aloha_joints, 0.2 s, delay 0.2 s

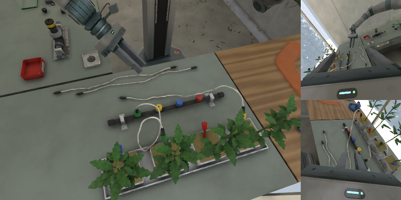R joints 105 77 -114 107 -66 36 -44, 629 -378 179, 49 55 -68, 82 -55 15, 27. L joints 45 26 -16 114 -79 74 -43, 563 39 356, 6 -98 -19, -95 0 -31, 128. Torso joints 732. Camera 1051 -488 676, -47 17 -87, 33 94 1
[0.790, 0.455, -0.276, 1.994, -1.387, 1.296, -0.757, 1.00, 1.825, 1.349, -1.986, 1.870, -1.156, 0.634, -0.774, 0.21, 0.732]

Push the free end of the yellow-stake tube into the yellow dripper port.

[0.788, 0.456, -0.276, 1.995, -1.387, 1.296, -0.758, 1.00, 1.893, 1.245, -2.060, 1.771, -1.332, 0.906, -0.725, 0.21, 0.733]
